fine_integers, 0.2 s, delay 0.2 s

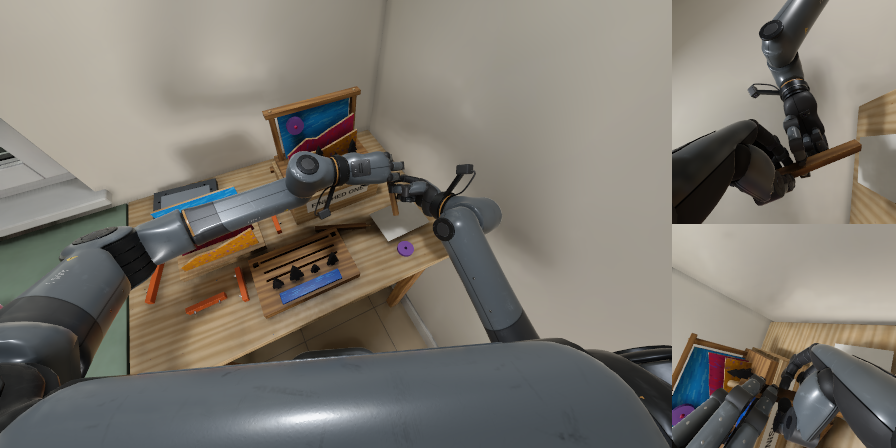R 532 -171 166, 42 90 -15, 71 -43 -56, 2, tips 17 32 107, 25 57 109, 6 45 64, -14 43 56. L 538 -163 195, 57 -55 -62, 30 83 -47, 8, tips 16 -36 123, 25 -61 124, 6 -61 124, -13 -40 59. Base. Head -4 57. Camera 119 -5 639, 54 -4 -84, -8 -100 0
53164,-17138,16601,-17717,-4789,-10179,209,1665,3223,10727,2484,5691,10891,560,4474,6360,-1357,4286,5594,53832,-16323,19479,1565,23404,-7373,826,1639,-3606,12299,2474,-6070,12443,560,-6095,12399,-1327,-4031,5942,0,0,0,-756,10034

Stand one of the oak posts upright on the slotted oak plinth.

53167,-17091,16578,-17723,-4792,-10176,713,1661,2795,10750,2490,5961,10913,560,4424,6424,-1346,4291,5586,53837,-16353,19513,1547,23421,-7387,0,1965,-5918,11370,2377,-4884,12021,560,-4964,11879,-1337,-4211,5707,0,1,-1,-758,10034
